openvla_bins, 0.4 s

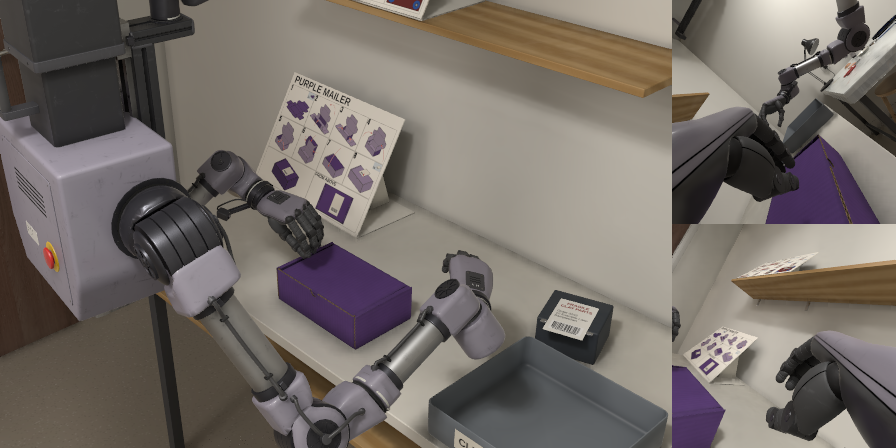R 207 107 1690, -14 19 97, 19 -96 21, 31, tips 15 24 124, 23 70 125, 5 69 125, -13 71 121, -33 71 110. L -62 54 1865, 52 84 17, -54 17 83, 7, tips 15 -34 126, 21 -56 125, 5 -56 126, -12 -56 122, -30 -57 109. Base. Camera 1872, -2 -87 -50

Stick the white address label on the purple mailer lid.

202 148 107 95 177 135 83 128 128 128 128 128 128 128 129 128 128 128 128 128 128 128 77 90 149 128 110 147 8 128 127 127 128 128 128 128 128 128 128 128 128 128 128 128 128 128 128
